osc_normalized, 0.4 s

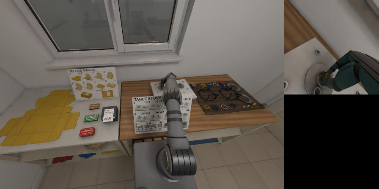R 694 -119 92, 0 0 -100, 100 5 0, 4, tips 13 27 104, 14 50 105, 5 38 53. Base. Head -6 49. Camera 18 151 753, 66 -7 -75, -10 -100 0

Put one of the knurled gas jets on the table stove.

[0.001, 0.000, -0.005, 0.000, 0.000, 0.000, 0.78, -0.008, -0.095, 0.021, -0.004, 0.089, 0.020, 0.000, 0.000, 0.010, 0.000, 0.000, 0.000, 0.000, 0.000]
